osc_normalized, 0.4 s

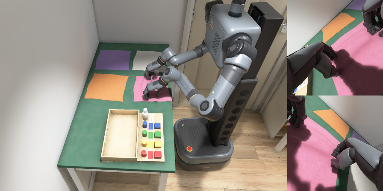R 437 -139 16, 1 1 -100, 99 -14 1, 7, tips 17 38 122, 25 60 124, 6 63 124, -13 57 121. L 453 33 23, 0 0 -100, -99 13 0, 44, tips 17 -17 123, 26 -77 125, 6 -77 125, -15 -77 121. Base. Camera 602 1020 1051, -6 -69 -72, -100 9 0

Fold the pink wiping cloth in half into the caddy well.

[-0.001, 0.000, 0.006, 0.000, 0.000, 0.000, 1.00, 0.017, 0.137, -0.068, -0.007, -0.081, -0.034, 0.000, -0.042, -0.019, 0.000, 0.000, 0.000, 0.000, 0.000, 0.000, 0.000, 0.000, 0.000, 0.08, 0.000, 0.000, 0.000, 0.000, 0.000, 0.000, 0.000, 0.000, 0.000, 0.000, 0.000, 0.000, 0.000, 0.000, 0.000]
